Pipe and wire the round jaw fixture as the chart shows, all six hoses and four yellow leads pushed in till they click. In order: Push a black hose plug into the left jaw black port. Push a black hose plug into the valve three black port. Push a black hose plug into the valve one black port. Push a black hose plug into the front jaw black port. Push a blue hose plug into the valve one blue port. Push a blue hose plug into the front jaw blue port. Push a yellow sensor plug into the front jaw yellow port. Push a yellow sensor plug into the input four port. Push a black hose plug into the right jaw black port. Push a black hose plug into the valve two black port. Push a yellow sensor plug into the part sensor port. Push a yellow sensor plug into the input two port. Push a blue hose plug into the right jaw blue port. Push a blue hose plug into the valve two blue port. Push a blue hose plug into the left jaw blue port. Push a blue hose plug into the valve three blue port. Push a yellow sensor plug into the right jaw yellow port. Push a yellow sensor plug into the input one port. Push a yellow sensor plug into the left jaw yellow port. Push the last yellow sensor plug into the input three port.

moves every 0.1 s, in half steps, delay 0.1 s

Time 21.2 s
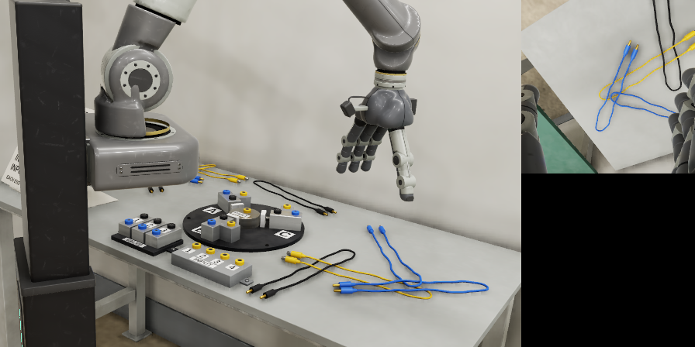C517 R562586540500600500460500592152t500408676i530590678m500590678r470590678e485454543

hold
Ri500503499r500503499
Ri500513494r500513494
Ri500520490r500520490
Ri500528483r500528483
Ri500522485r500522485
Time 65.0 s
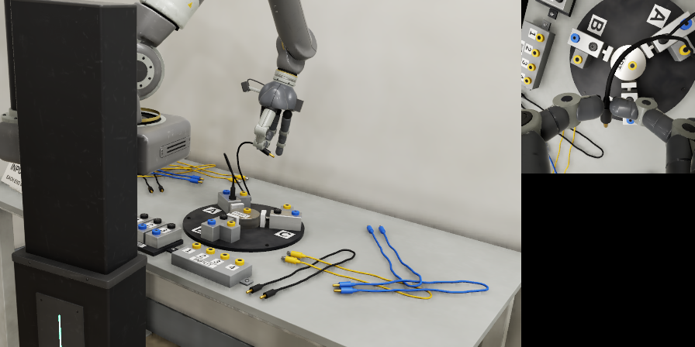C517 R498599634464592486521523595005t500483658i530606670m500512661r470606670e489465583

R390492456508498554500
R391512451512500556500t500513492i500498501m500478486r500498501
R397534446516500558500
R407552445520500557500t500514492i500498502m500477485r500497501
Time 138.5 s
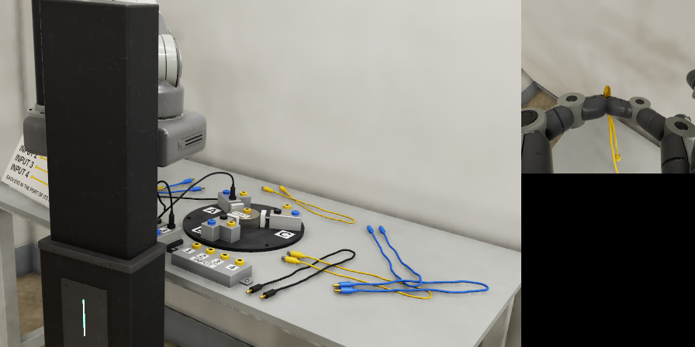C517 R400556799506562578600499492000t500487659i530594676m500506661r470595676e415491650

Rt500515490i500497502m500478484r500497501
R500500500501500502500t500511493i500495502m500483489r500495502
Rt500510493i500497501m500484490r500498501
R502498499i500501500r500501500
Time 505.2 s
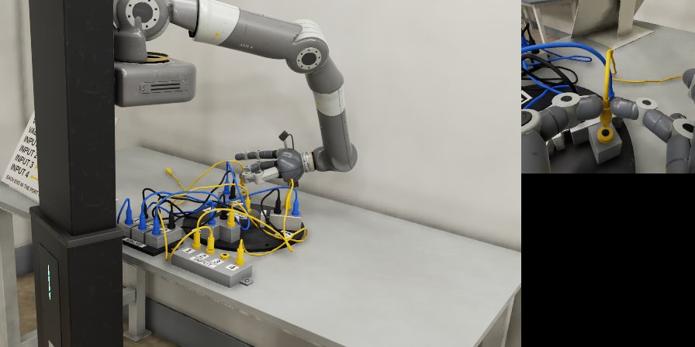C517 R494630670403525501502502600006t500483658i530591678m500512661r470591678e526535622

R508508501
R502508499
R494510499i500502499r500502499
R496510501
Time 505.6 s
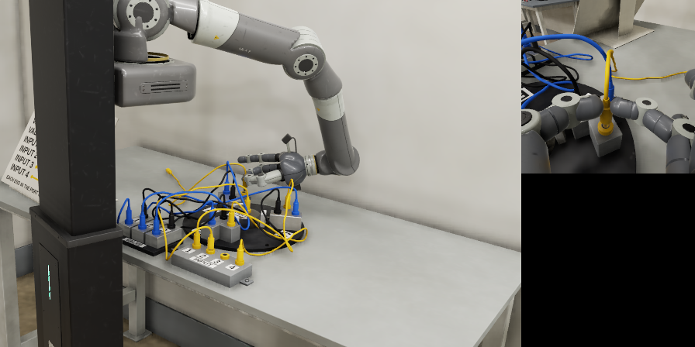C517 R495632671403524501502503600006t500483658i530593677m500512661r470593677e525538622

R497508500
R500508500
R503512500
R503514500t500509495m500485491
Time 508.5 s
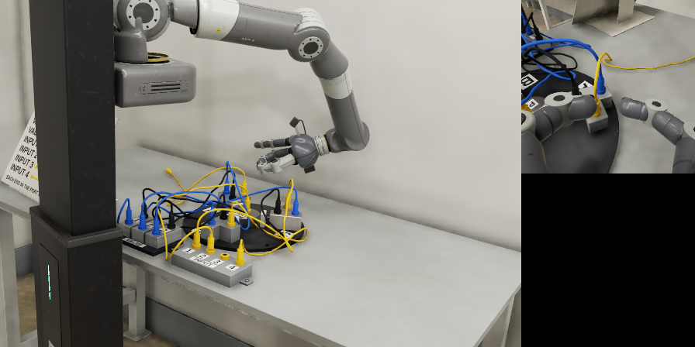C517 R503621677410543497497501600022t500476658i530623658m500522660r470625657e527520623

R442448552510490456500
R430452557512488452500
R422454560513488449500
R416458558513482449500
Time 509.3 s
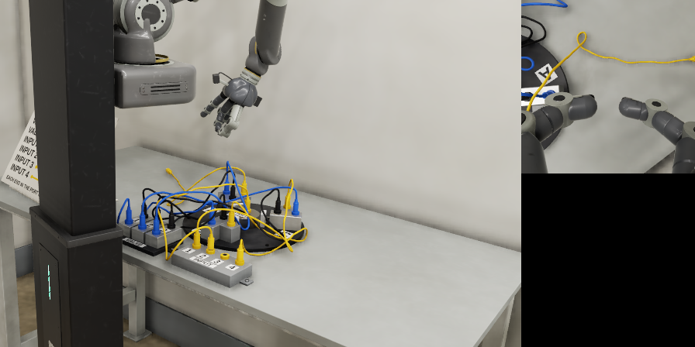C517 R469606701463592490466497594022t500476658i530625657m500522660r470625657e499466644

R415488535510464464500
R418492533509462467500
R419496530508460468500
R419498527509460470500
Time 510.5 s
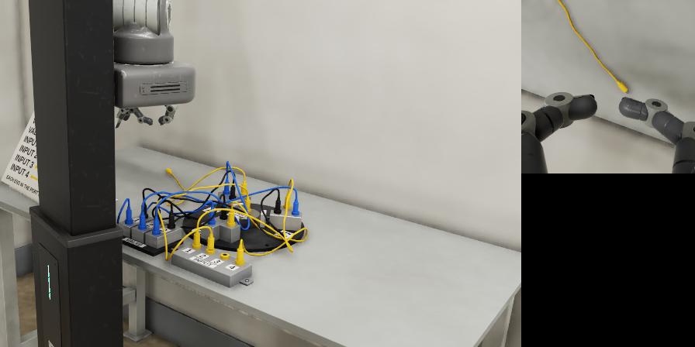C517 R421609723520596520404516524022t500476658i530625657m500522660r470625657e429456667

R487540551517450502500
R510552556512452508500
R533566563504450515500
R548580566498450517500
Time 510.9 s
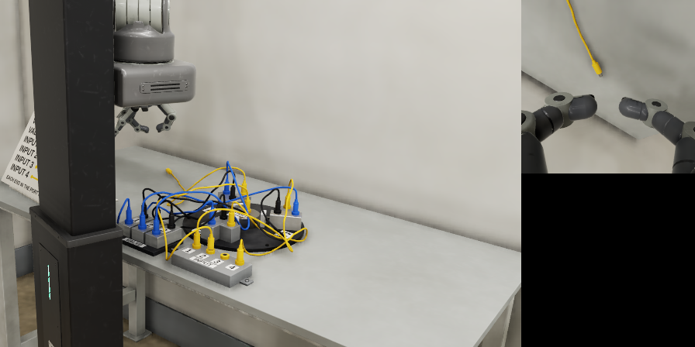C517 R421621735505594533401510487022t500476658i530625657m500522660r470625657e426465673

R555590568497456518500
R546588560497464515500
R531580539498476510500
R521560519499488506500
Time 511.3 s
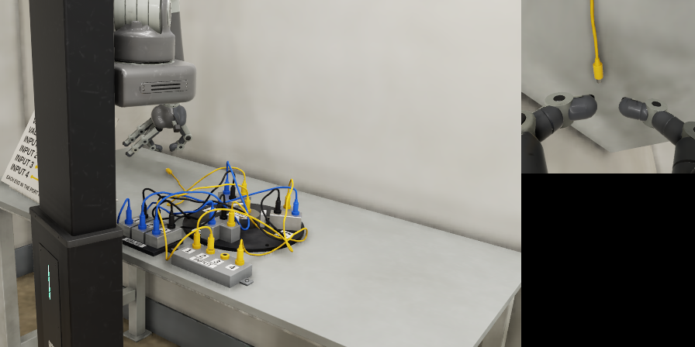C517 R429639746486595528408498460022t500476658i530625657m500522660r470625657e432485683

R513530507
hold
R503502500
hold
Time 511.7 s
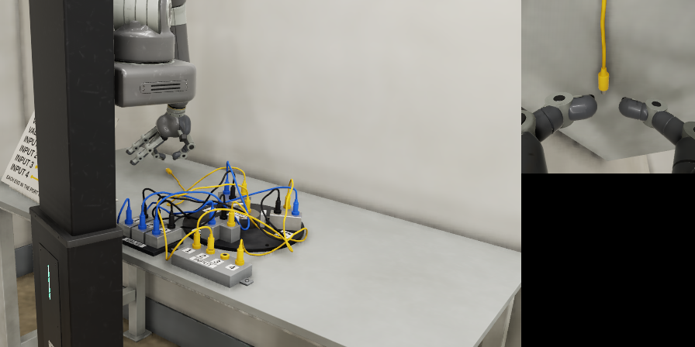C517 R431643747485595528409498459022t500476658i530625657m500522660r470625657e435489685

R504508502
R505526503500498500500
R505544503
R504552502
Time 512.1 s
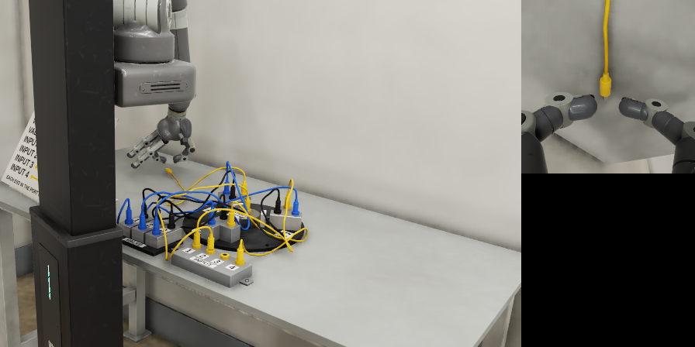C517 R431649748485595527409497458022t500476658i530625657m500522660r470625657e436494686

R503546500
R502534499
R500520500
R500508500
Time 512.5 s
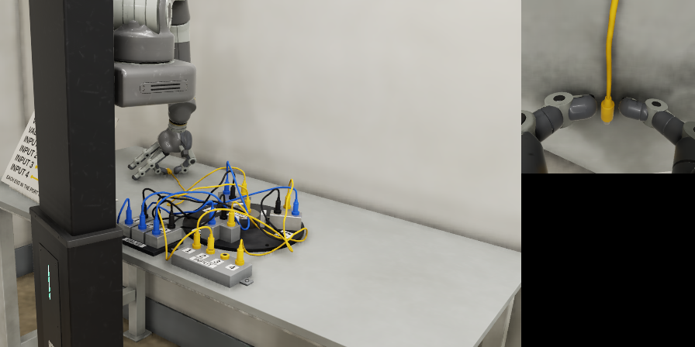C517 R432656748485595528409497458022t500477657i530626656m500522660r470625657e438501687

R500506500500498500500
Rt500501501m500497500
Rt500504501m500495500
hold
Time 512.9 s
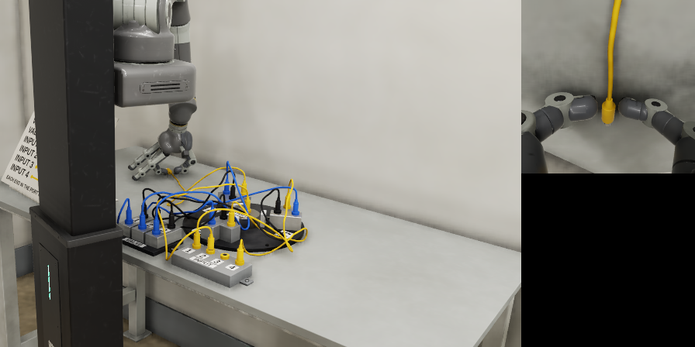C517 R432656748484595527409497458018t500478657i530626656m500519660r470625657e438501687

Rm500495500
Rt500503501m500495500
Rm500495500
Rt500503500m500500501
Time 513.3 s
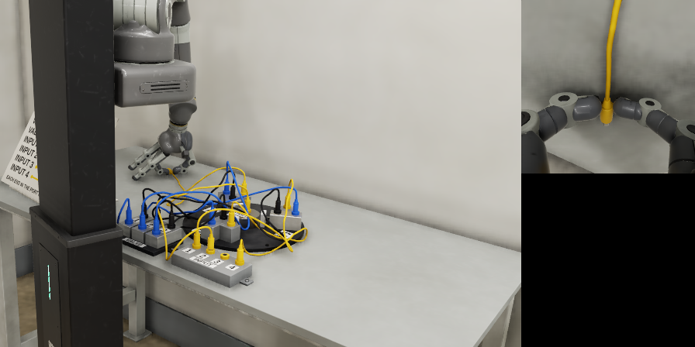C517 R432656748484595527409497458010t500481657i530626655m500514660r470625657e438501687

Rt500503498i500496503m500493496r500498502
Rt500509494i500493506m500483489r500493506
Rt500512493i500493506m500478486
Rt500510494i500493506m500480488r500492506
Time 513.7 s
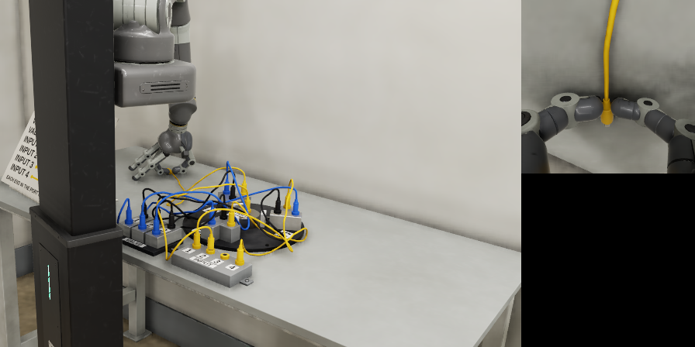C517 R432657748484595527410497458007t500483656i530625656m500513659r470620661e438502687

R500504500502500499500t500512494i500493506m500478487r500492506
Rt500513493i500493506m500477486r500492506
Rt500514493r500492505
Rt500514492i500493506m500476484r500492505
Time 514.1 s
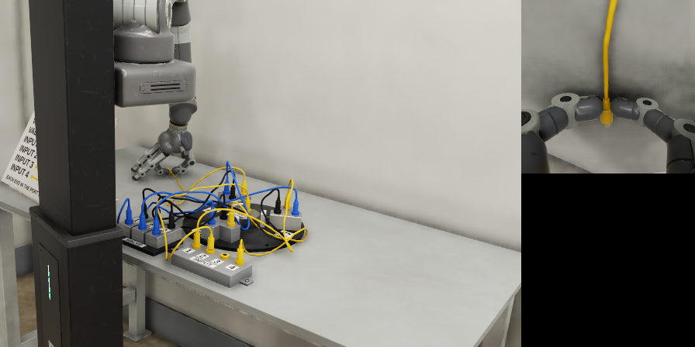C517 R432657748483595527410496458006t500483657i530624657m500512660r470611668e438502687

R500502500t500515492r500492505
R505478496500504497500t500515491i500493506m500475483r500492505
R510446490496510495500i500492506m500474482r500492504
R516420475492520493500t500516490i500492506
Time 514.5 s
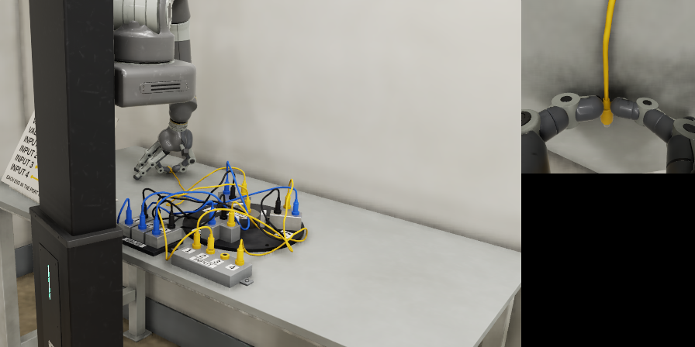C517 R433651747485595526408497461006t500483657i530618663m500512660r470601674e435496686

R524410457485532491500i500492506r500496502
R531414449479540494500i500492505r500496502
R533424445475544494500i500492505
R538432441473546496500i500492505
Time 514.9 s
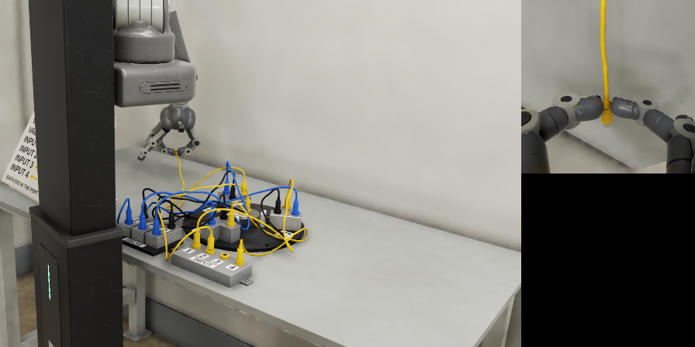C517 R439633736495599516401497488006t500483657i530608669m500512660r470596676e417481680

R541436439472546497500i500492505
R541440436472548500500i500492505
R541442436471550503500
R542446435473550504500
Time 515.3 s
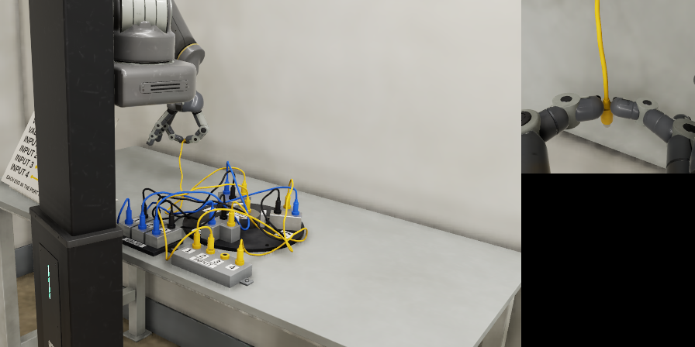C517 R447620722497600498403498525006t500483657i530599675m500512660r470595676e410474675

R542448435472550507500
R541450433473548511500
R543452432474550513500
R542454428476550514500
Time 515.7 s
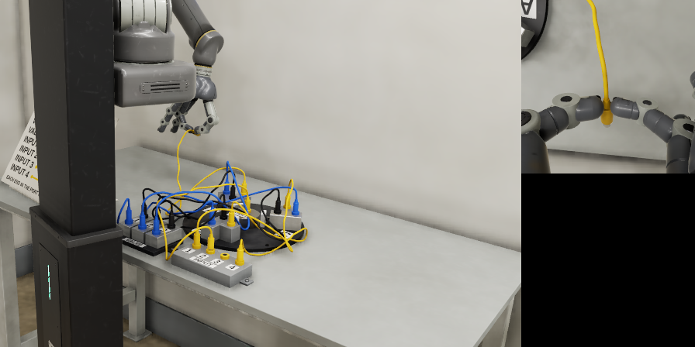C517 R456609707486597483420499559006t500483657i530598675m500512660r470595676e417468674

R541454426478550518500
R540456422481550518500
R540458416482550519500
R538460413484550521500
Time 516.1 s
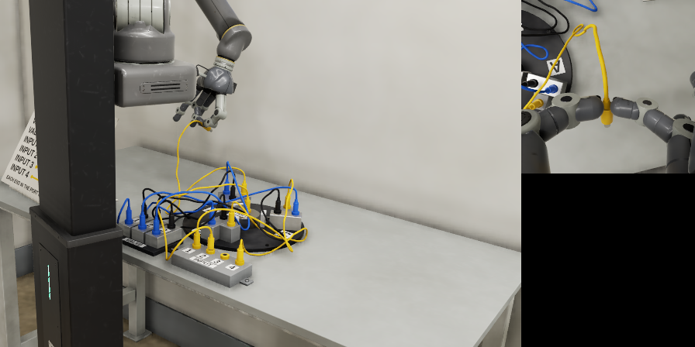C517 R464599690466592479448500585006t500483657i530598675m500512660r470595676e431461671

R538462410486552521500
R539466405489552522500
R536468399492552522500
R535472394492550522500
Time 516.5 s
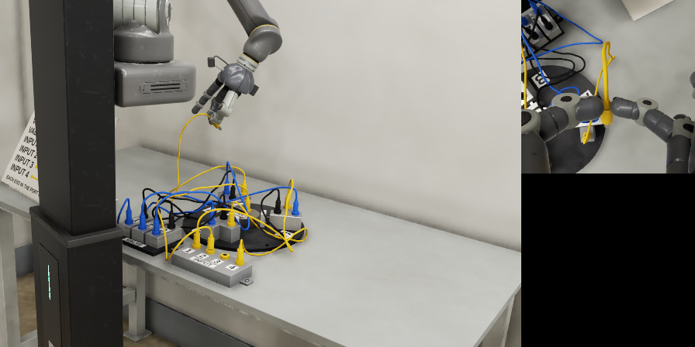C517 R471591670446583491485501599006t500483657i530598675m500512660r470595676e449456666

R534474390495550522500
R532478384496552521500
R530482378498550520500
R527488378499548518500t500514492m500475482r500499500e604520463
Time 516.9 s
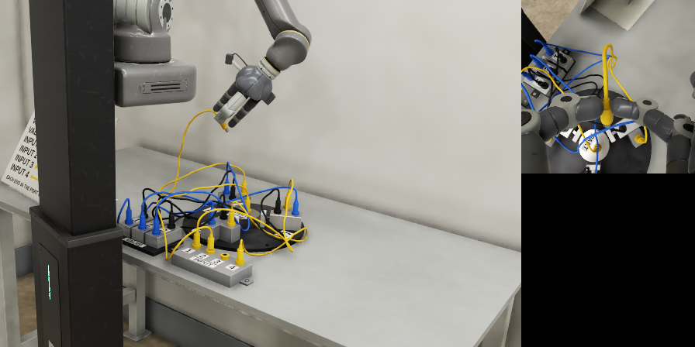C517 R478586645434574513523504597006t500483657i530598675m500512660r470595676e471454657

R525496385501544517500e604536467
R523500392503540516500t500515491m500473481e608544459
R520506397504536515500
R518512401507532515500
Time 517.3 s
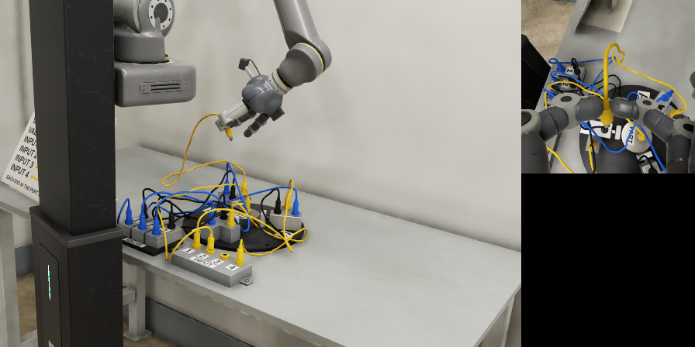C517 R483586621434565537553506585006t500483657i530598675m500512660r470594676e495463646

R516520405508528517500
R512530410510526515500
R512536413511524514500
R509552416514520517500t500513493i500499500m500477484r500499500
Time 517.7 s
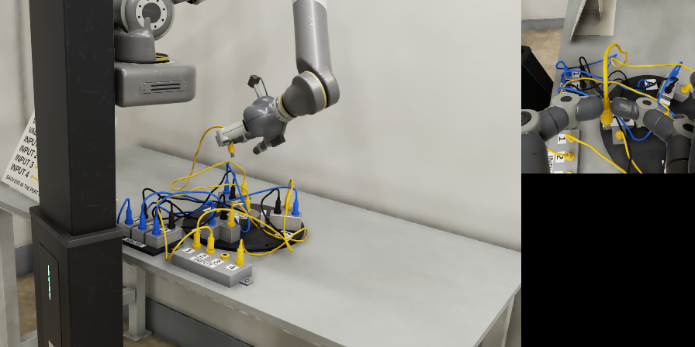C517 R486591601436553556569506573006t500483657i530598675m500512660r470594676e519479624

R505570417518514519500t500511494m500480487e577620382
R501588422521508516500t500507497i500497501m500485491r500496502e560636380
R496602431522502518500t500508496i500497501m500484490r500499501e540642378
R493610441521500516500t500510495m500482488r500501500
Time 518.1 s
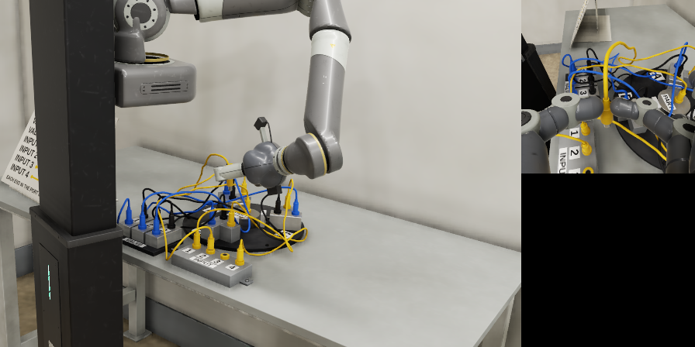C517 R487610584434533567572505569000t500485656i530595676m500506657r470591678e532508597

R494614448518500513500t500512494m500485491
R497604461513500510500t500512494m500484491r500502499
R498586478507500505500t500501502i500531480m500501504r500532480
R499556493503500500500t500503502m500502504r500532480
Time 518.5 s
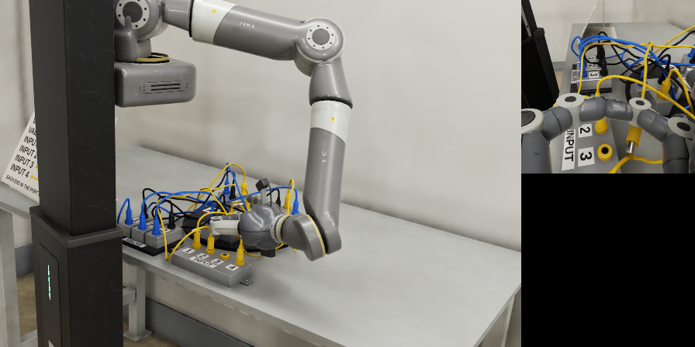C517 R485632575432519571572503569000t500487657i530600674m500505657r470600674e530534577

Rt500504501
R500504500t500505497i500506495m500494497r500506495
Rt500510493i500497503m500484490r500497502
Rt500506495i500492507m500489494r500491507
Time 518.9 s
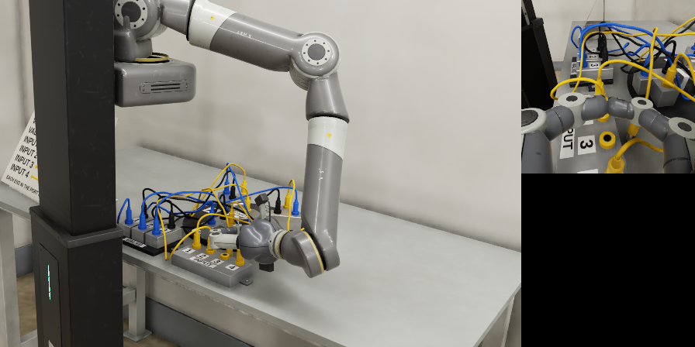C517 R485635575432519571572503569000t500488658i530623659m500506659r470622659e529537576

R500500500500500500500t500502498i500492507m500497498
Rt500500499i500490508m500499499r500492506
Rt500500499i500495503r500492505
Ri500499501m500499499r500493505
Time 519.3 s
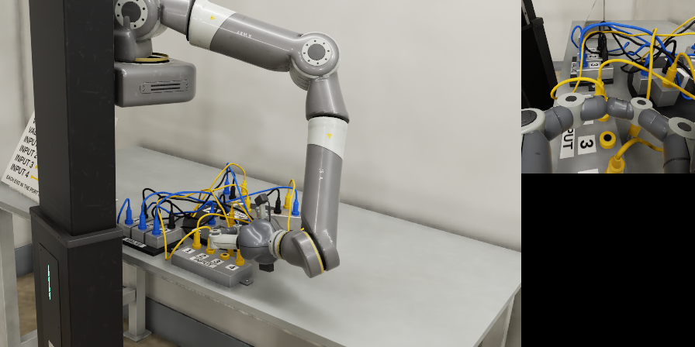C517 R485635575432519571572503569000t500487658i530612667m500507659r470612667e529537576

R501494504493506495500t500499499i500504497m500501500r500498501
R502488509486516486500t500494500i500508494m500508501r500507495
R504482515475526479500t500489500i500509492m500514501r500514489
R505478519467532475500t500489500i500509492m500514501r500513490
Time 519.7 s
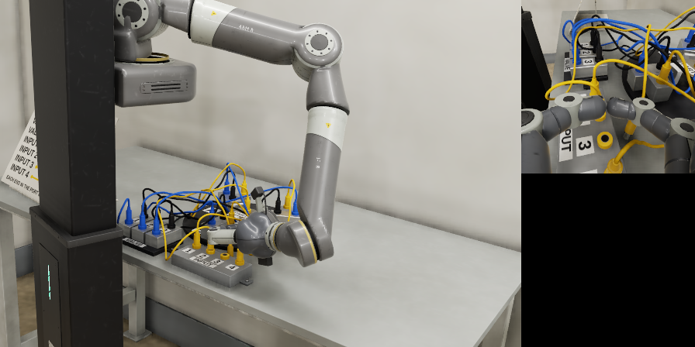C517 R486633577443532575580503560008t500482658i530618663m500513660r470615664e531528579

R504480520464532475500t500493500i500505496r500509493
R502482519464532478500i500505496
R505492519462534482500i500505496m500501500
R506506521461534483500e498450548
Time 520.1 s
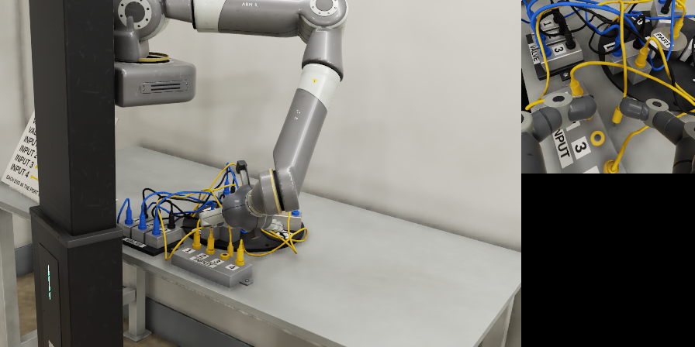C517 R488630581470561573593502537024t500476657i530623659m500522660r470624657e532511588

R504516520459534484500t500501501m500499500e497458557
R504520520459534487500e495462561
R502518519462530492500t500501500
R503514513471524495500
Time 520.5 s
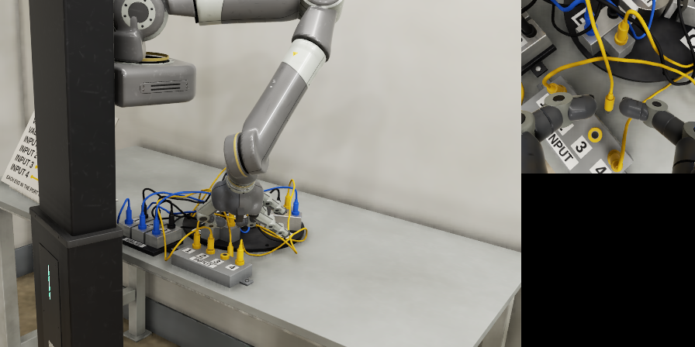C517 R489635585493583555599500512022t500476658i530625657m500522660r470624657e531503600

R502508509480514498500
hold
hold
R501524504499498498500t500501500m500498500
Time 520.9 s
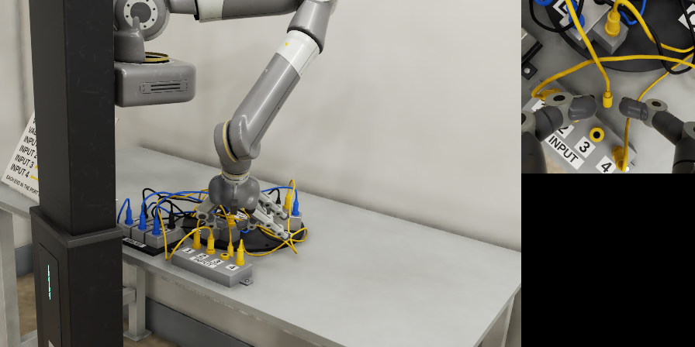C517 R490636586497588548600500505022t500476658i530625657m500522660r470624657e530501605

R503548510496496498500i500499501m500497499
R504550512t500504498i500496504m500493497r500495504e504540517
R505542509497498500500t500501500i500500499m500499500r500500499
R504536505t500501500i500501499m500502501r500501499
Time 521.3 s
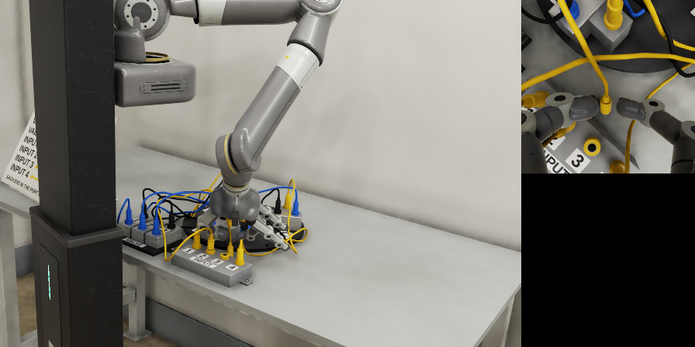C517 R490646588496589546600500508016t500478657i530622659m500517659r470621659e531509607

R503532503t500503501m500498502
R501520502t500504500m500496500
R500508500t500500501m500495500
Rt500499500i500502498m500495500
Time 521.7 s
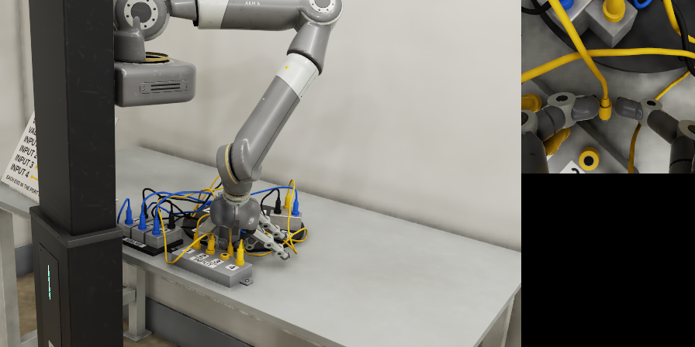C517 R490650588496589545600501507012t500479658i530623659m500515660r470625657e531512607

Rm500495500
Rm500495500
Rm500495500
Rt500503499m500499499
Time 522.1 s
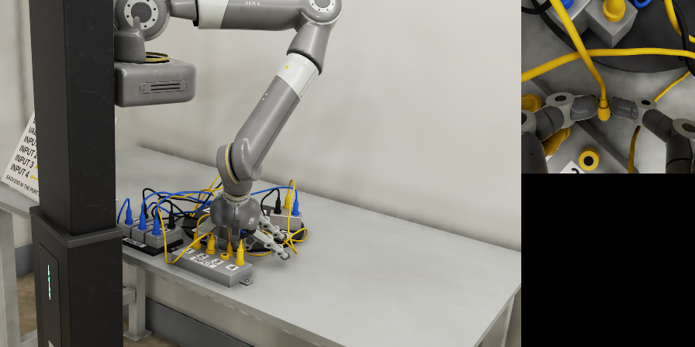C517 R490650588496589545600501507010t500477658i530622660m500510661r470625657e531512608

Rt500510496i500500499m500488493r500496504
R500498500t500517492i500497502m500479486r500493506
R501480494507500499500t500516492i500494505m500479486r500493506
R501460489514498499500t500517491i500495504m500478485r500492506
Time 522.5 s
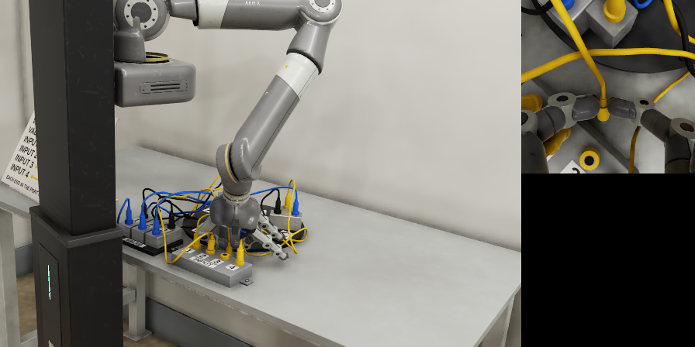C517 R490648588496589546600501507007t500480658i530615665m500510660r470619662e531511606

R501448482520494499500t500517490i500497502m500476483r500492506e505476455
R500444477525490503500t500518490i500497502m500475483r500492506e504482451
R497456474532480508500t500518489m500474482r500492505e505502442
R497470471539470510500t500519489i500500499m500473481r500492505e505526439
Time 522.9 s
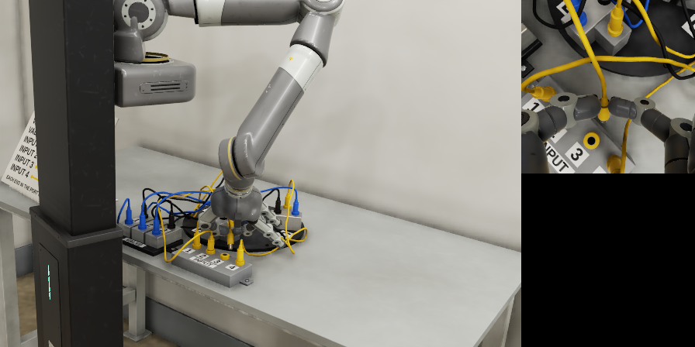C517 R490637585490579561599500516006t500481659i530608670m500510661r470610668e532508596

R498482468540466514500t500519488i500501499m500472480r500493504e503538441
R495488468538466515500m500471479r500492504e501544440
R495496468538466518500
R496504473536468520500t500520487i500504498r500494503
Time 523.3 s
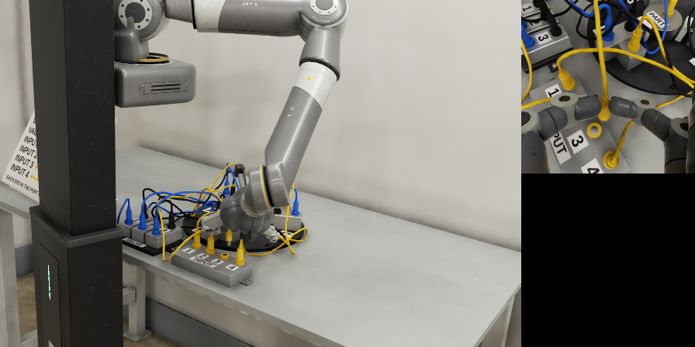C517 R489634578465556575591502541006t500481659i530604673m500510661r470601673e532517584

R497508477529472517500r500494503
R496508480521478514500t500518488i500503498m500472480
R497504490512488508500t500515491i500499500m500477485r500494503
Rt500512494i500496502m500482489r500494502
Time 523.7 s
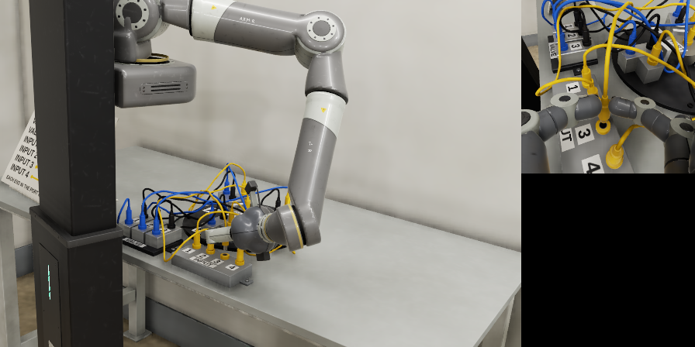C517 R488635574448539576583503555006t500481659i530607671m500511662r470595676e531527577

R500500500t500510494i500496502m500484490r500496501
Ri500495503r500499500
Ri500495502r500503499
hold
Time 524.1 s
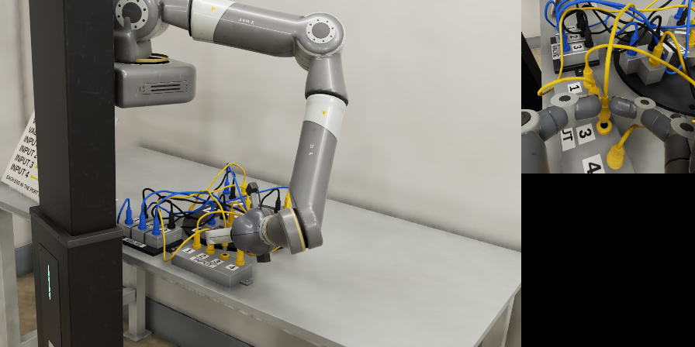C517 R488635574448539576583503555006t500481659i530600674m500511662r470592677e531527577

hold
R500508497506500498500i500496502
R502518496510500497500
R500518497
R498512501
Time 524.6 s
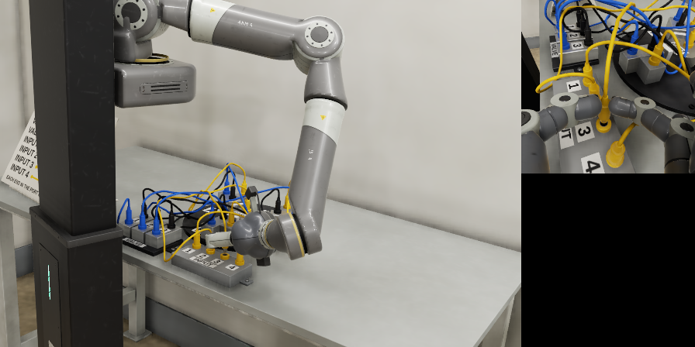C517 R488638574448536578583500555006t500481659i530596676m500511662r470594677e530530573

R497510505
R498512504
R502512499t500512493i500499500m500481488r500501499
R505512496t500514492m500478486
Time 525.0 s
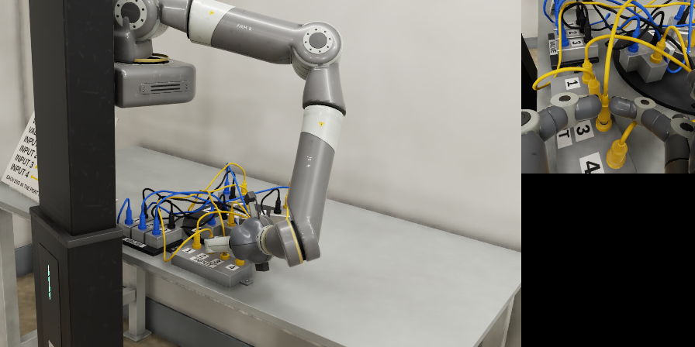C517 R487640574448536578583500556006t500481659i530595676m500511662r470594677e530532573

R503514497t500516491m500476484
R502516499t500517489m500473481
R501518502t500519488m500471479
R501518502t500520487m500470477
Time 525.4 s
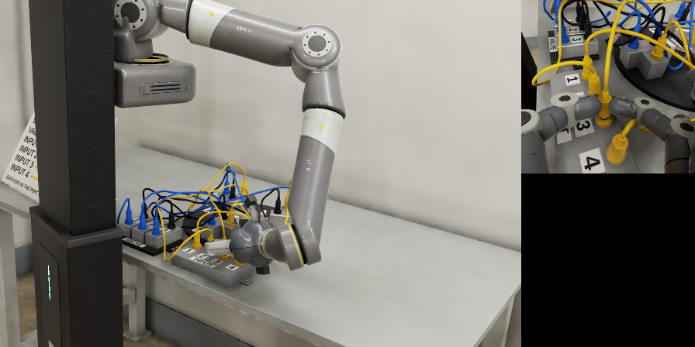C517 R488641574448536578583499556006t500481659i530594677m500511662r470594676e529533572

R501516502m500470478
hold
hold
hold
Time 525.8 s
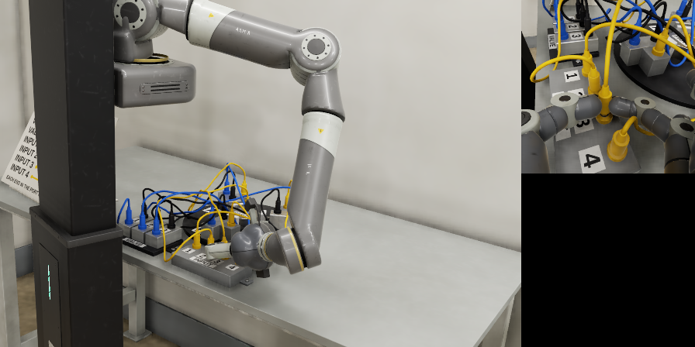C517 R488643574448536578583500556006t500481659i530594676m500511662r470594676e529534572

hold
R498506501
R497508500
R497512500
R498514501
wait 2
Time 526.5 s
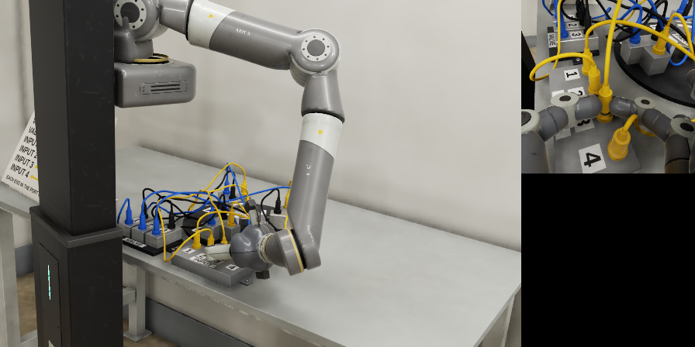C517 R488644574448536578583499556006t500481659i530594676m500511662r470594676e529535572

R500508503
hold
R498508504
R495508507
R494508505
R491508502
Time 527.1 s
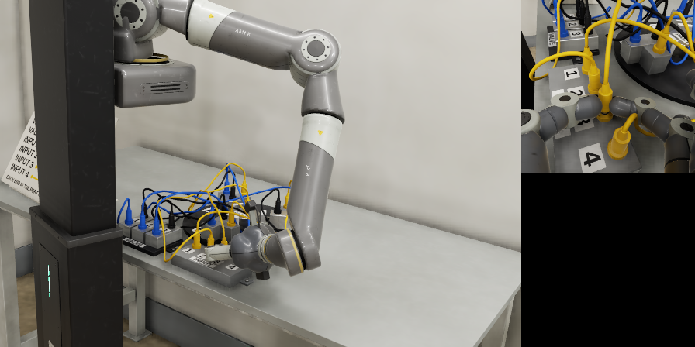C517 R488644574448536578583499556006t500481659i530594676m500511662r470594676e529535572

R492508499
R495508497
R497508500
R497508503
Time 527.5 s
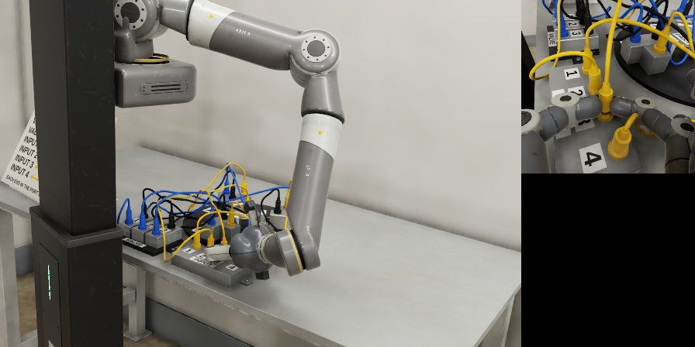C517 R488644573449536578583499556006t500482659i530594676m500512662r470594676e529535572

hold
hold
R497506503t500517489i500503498m500472480r500503499
R497504503t500508493i500515492m500486489r500515493
R497502503t500498497i500522488m500504496r500519490
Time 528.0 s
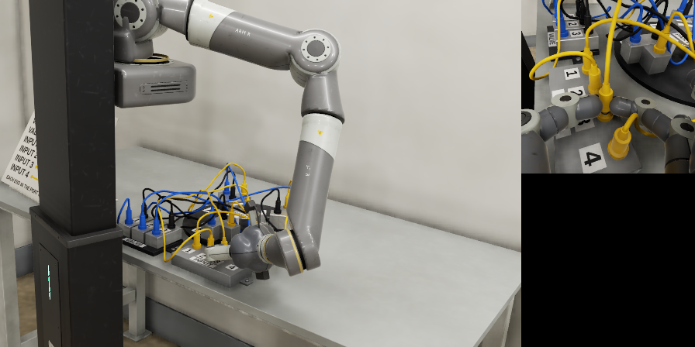C517 R488644573449536578583499555006t500482659i530598674m500511662r470599674e529535572

Rt500494499i500519488m500510498r500521487
Rt500494500i500516489m500511500r500516489
Ri500506495m500511501r500512490
Ri500506495m500507500
